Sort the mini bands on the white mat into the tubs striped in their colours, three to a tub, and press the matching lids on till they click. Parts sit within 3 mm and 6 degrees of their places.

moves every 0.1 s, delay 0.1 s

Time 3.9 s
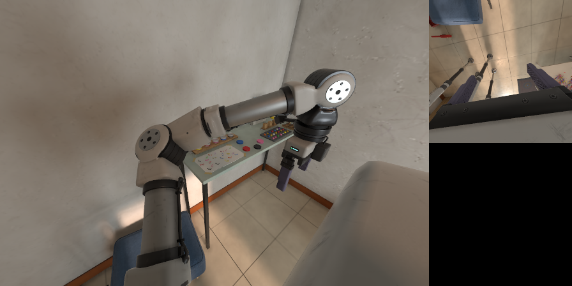C530 R550572324500600500578500563110e467545321

hold
B500499500
B501497500
B502493500
B504489500
B505486500
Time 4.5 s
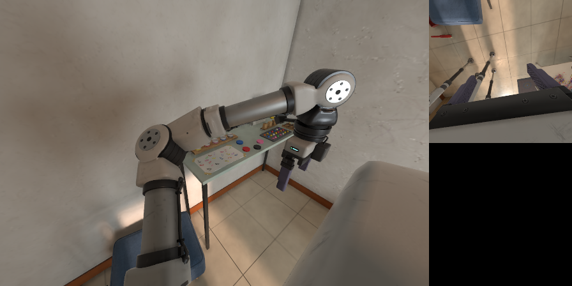C530 R550571324500600500578500563110e467545321

B506483500
B506479500
B507476500
B508473499
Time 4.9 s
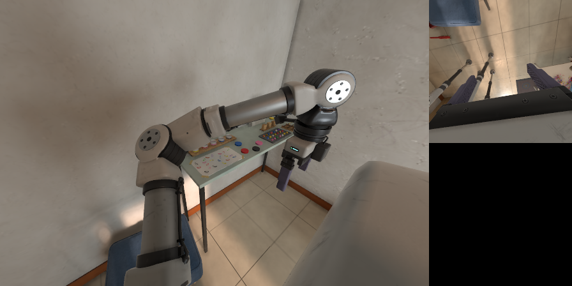C530 R550571324500600500578500563110e467545321

B510470499
B511468500
B511465500
B511463500
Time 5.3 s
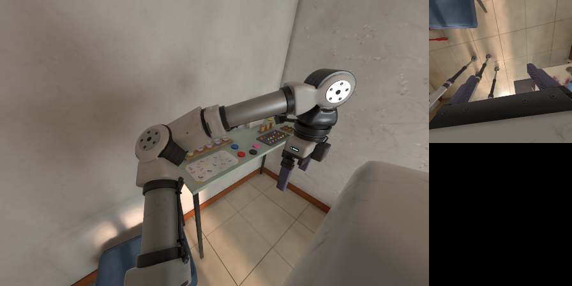C530 R550572324500600500578500563110e467545321

B512461500
B513460500
B514458499
B514456499
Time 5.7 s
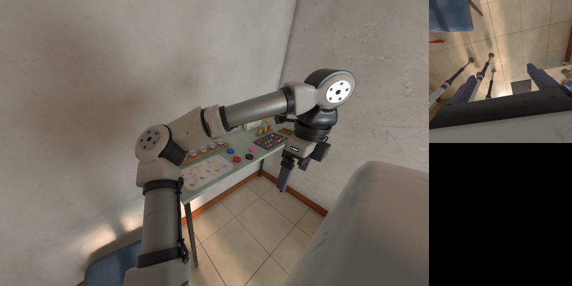C530 R550572324500600500578500563110e467545321

B514455500
B514455500
B515454500
B515454499
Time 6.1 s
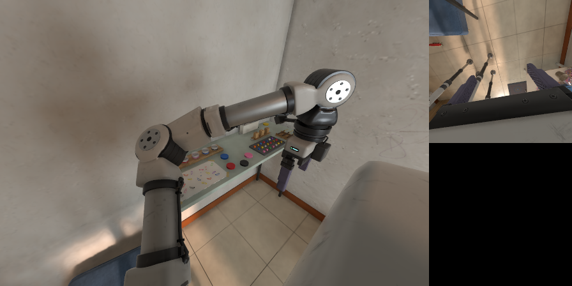C530 R550572324500600500578500563110e467545321

B515454500
B514454500
B514455500
B514456499
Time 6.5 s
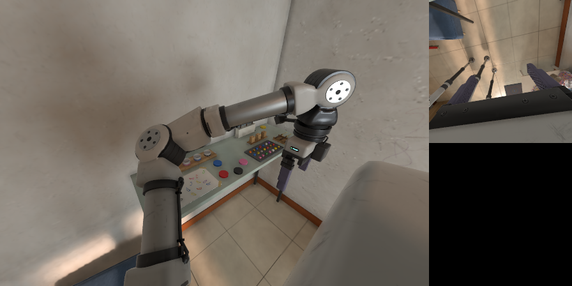C530 R550572324500600500578500563110e467545321

B514457499
B513458500
B512460500
B512462500
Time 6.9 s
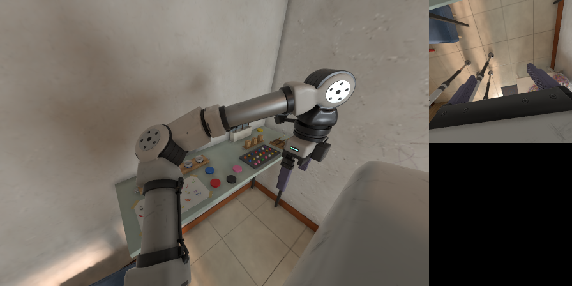C530 R550572324500600500578500563110e467545321

B512464500
B511467500
B510469499
B509472499
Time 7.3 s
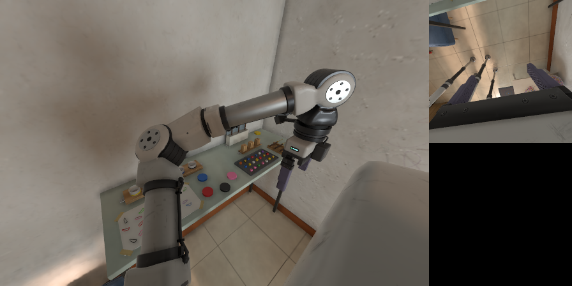C530 R550572324500600500578501563110e467545321

B508474500
B507478500
B506481500
B505484500
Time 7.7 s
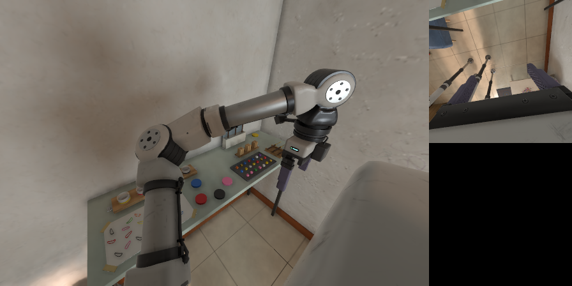C530 R550572324500600500578501563110e467545321

B504487500
B503491500
B501495500
hold
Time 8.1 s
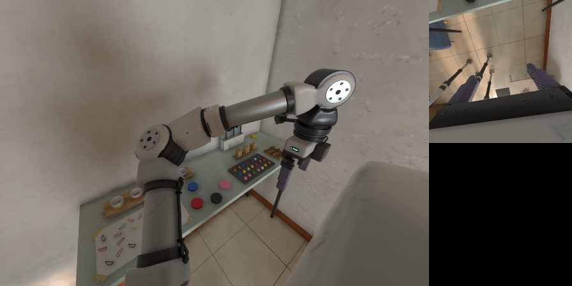C530 R550572324500600500578501563110e467545321

hold
hold
hold
hold
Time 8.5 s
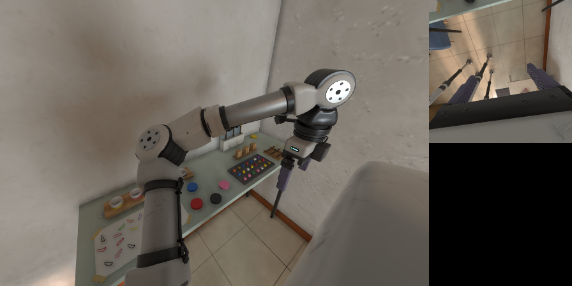C530 R550572324500600500578500563110e467545321

R498501500500499500460
R489506501500492500460
R477512503500485500460
R465518505500482500500
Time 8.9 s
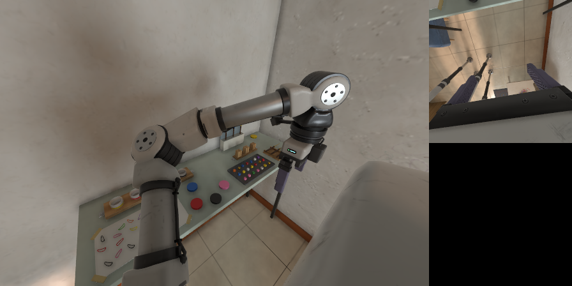C530 R547573324500600500573500569109e465545320

R458522505500481500460
R456526505500481500460
R456527505500482500460
R457528506500482500460
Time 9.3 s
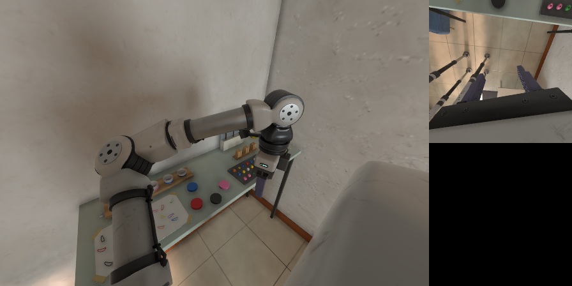C530 R530583326500600500551500586067e447550315

R457529506500481500460
R458529505499481500470
R458528505500481501500
R457528505500482501500e465501465
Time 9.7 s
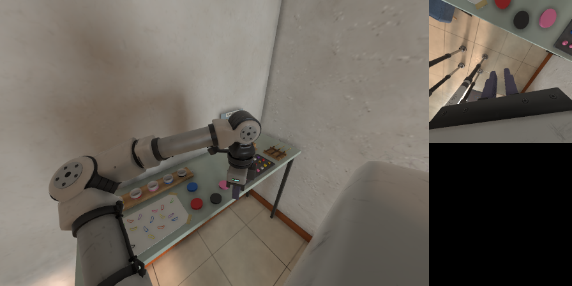C530 R512595328500600500526500597015e429557306

R457528505500482500500e467499462
R457528505500481500500e470507465
R457529506500481500500e473514468
R457528506500482500500
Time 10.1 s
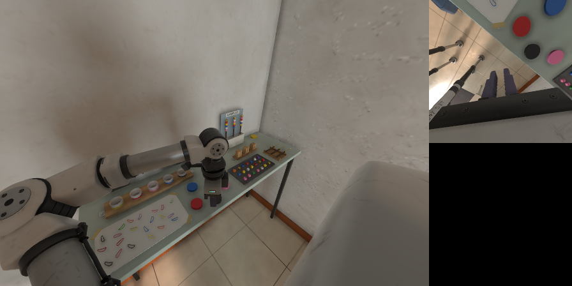C530 R493608330500600500498500600015e415559291

R457527505500482500500
R457527505500481500500
R456526505500481501500
R457524505500482501500
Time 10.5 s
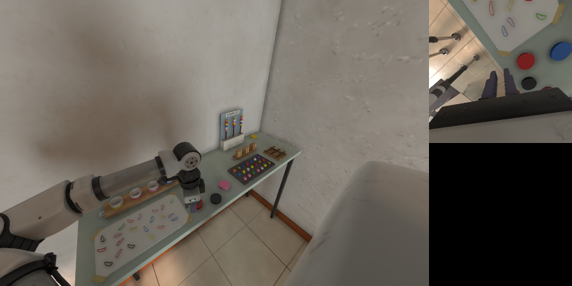C530 R475619332500600500471501596015e406566278

R459521505500482500500
R467518504500483500500
R476515503500485500500
R488510502
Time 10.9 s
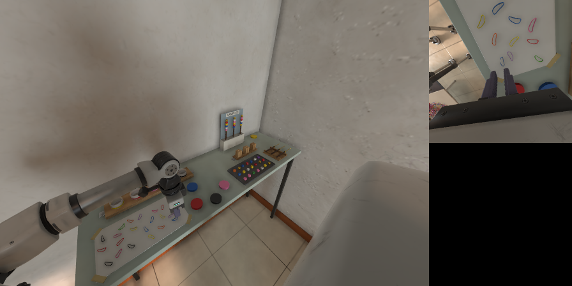C530 R459628334500600499448501585015e401571267

R496506501501497501500
hold
R500501500500500500500
hold
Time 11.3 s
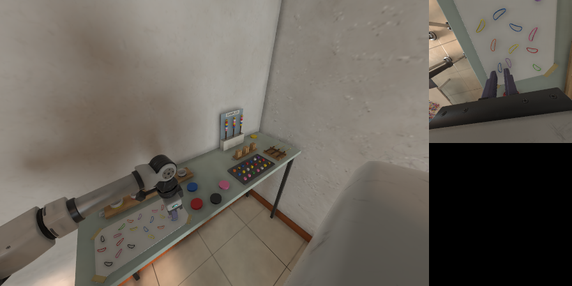C530 R457631334500600500443500582015e400572265

hold
hold
R500509498500503500500
R500518497500506500500
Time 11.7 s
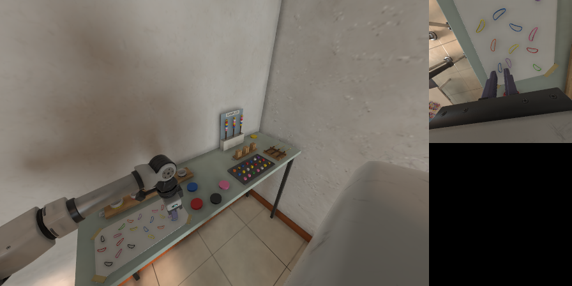C530 R457631334500600500444500583015e400572265

R500518498500505500500
R500513499
R501508500
R500505500
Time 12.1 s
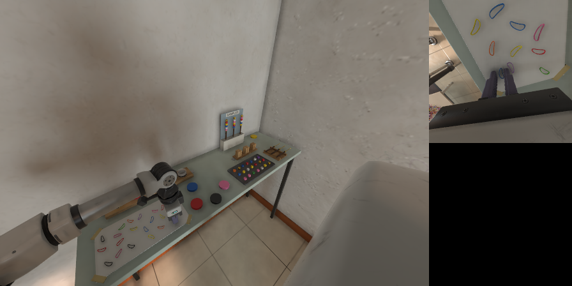C530 R457638333500600500449500586015e399575264

R500502500
hold
hold
R500501500500500500491
R500500500
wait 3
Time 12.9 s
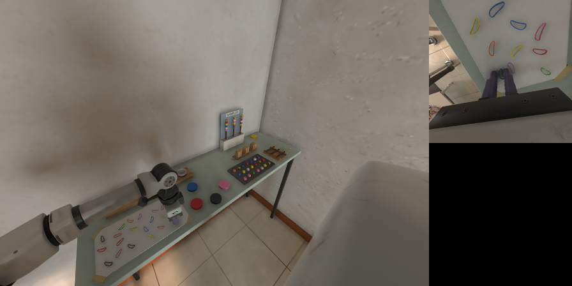C530 R457638333500600500449500586009e399576265

hold
R500500500500500500497
R500500500500500500497
R500500500500500500497
R500500500500500500497
R500499500
R500493500
R499488502
R494487515500498500500
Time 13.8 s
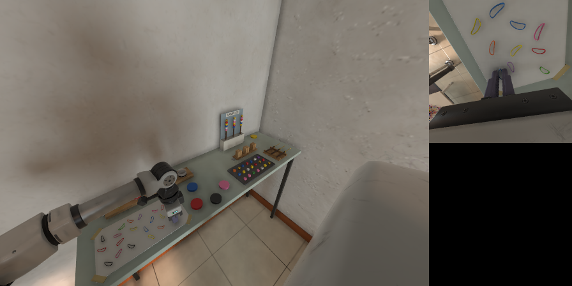C530 R457636333500600500449500586008e400575264

R489488530500497500500
R485490540500496500500
R483492543500496500500
R483493545500495500500
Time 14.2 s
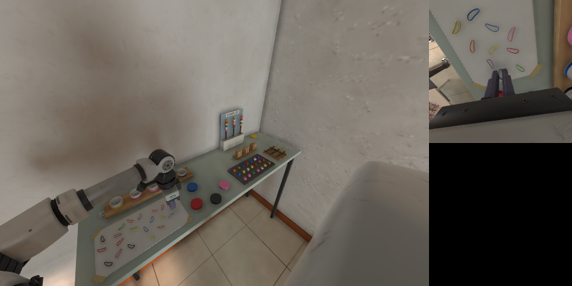C530 R452632346500600499445501583008e402573270

R483493545500495500500e512501528
R483493545500496501500e513503528
R482494545501496501500e515501529
R483495544501496501500
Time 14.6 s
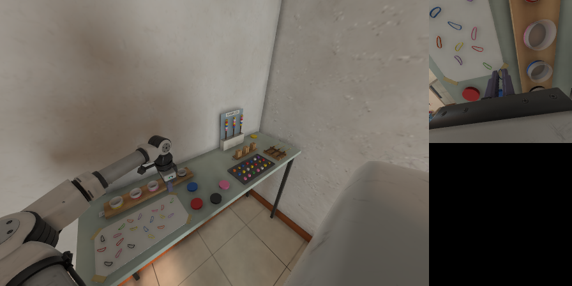C530 R445628365500600499439501580008e407573282

R484496542501496500500
R487497535501496500500
R490500525500497501500
R494502514500498501500
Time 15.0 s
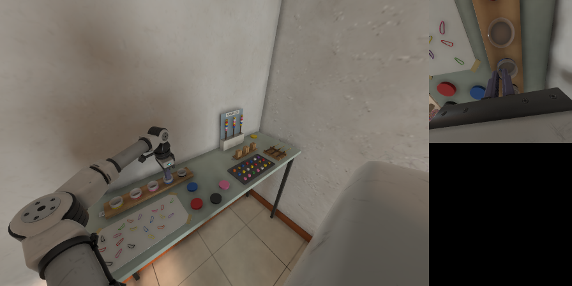C530 R439627381500600499435501576008e414572294

R498504505
R499503500501500500500
hold
hold
